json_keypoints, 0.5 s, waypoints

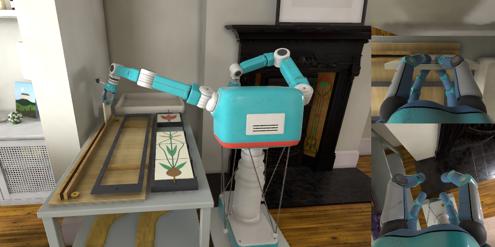R 468 -8 150, 49 -13 -86, -77 -53 -36, 41, tips 0 -27 123, 28 0 123, 0 27 123, -28 0 123. L 347 845 151, 0 40 -92, 71 65 28, 18, tips 0 14 123, 14 0 123, 0 -18 124, -18 0 124. Base. Camera -1135 494 562, 93 -9 -36, -10 -100 0
{"right": {"points": [409.1, 7.6, 252.7, 492.0, 8.4, 160.7, 444.9, -24.1, 138.4], "thumb": [0.0, -27.4, 123.1], "index": [27.6, 0.0, 122.9], "middle": [0.0, 27.4, 122.9], "ring": [-27.7, 0.0, 123.1]}, "left": {"points": [346.6, 797.1, 260.9, 360.0, 856.8, 155.9, 333.2, 832.3, 145.4], "thumb": [0.0, 13.6, 123.2], "index": [13.7, 0.0, 122.6], "middle": [0.0, -17.5, 123.7], "ring": [-17.6, 0.0, 123.6]}, "base": [0.0, 0.0, 0.000]}

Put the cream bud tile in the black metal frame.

{"right": {"points": [408.9, 7.8, 252.6, 492.1, 8.7, 160.8, 444.7, -24.1, 138.3], "thumb": [0.0, -28.1, 123.3], "middle": [0.0, 28.0, 123.7], "ring": [-28.0, 0.0, 123.5]}, "left": {"points": [346.2, 797.4, 291.6, 354.1, 854.1, 185.5, 337.8, 839.3, 178.9], "thumb": [0.0, -1.0, 115.3], "index": [-5.5, 0.0, 111.1], "middle": [0.0, 7.0, 109.8], "ring": [6.1, 0.0, 110.6]}, "base": [0.0, 0.0, 0.001]}
